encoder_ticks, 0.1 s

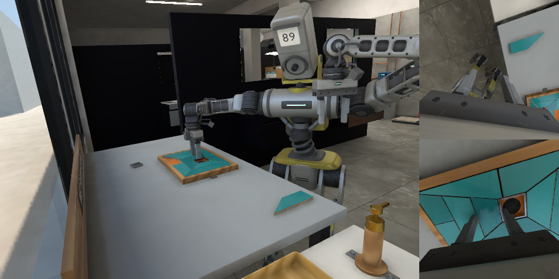R joints 114 105 -110 129 -93 96 55, 267 -412 36, 0 0 -100, 50 87 0, 55. L joints 134 48 -97 122 128 -96 105, 300 160 225, 0 0 -100, 52 -85 0, 55. Torso joints 369. Base. Camera 1110 275 386, -79 -56 -25, -56 82 -8
3347,3244,798,3518,994,3145,2674,55,3571,2593,941,3431,3508,950,3246,55,369,0,0,2048

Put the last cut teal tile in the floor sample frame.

3351,3242,810,3518,1003,3158,2676,64,3571,2594,941,3431,3508,950,3246,55,369,0,0,2048
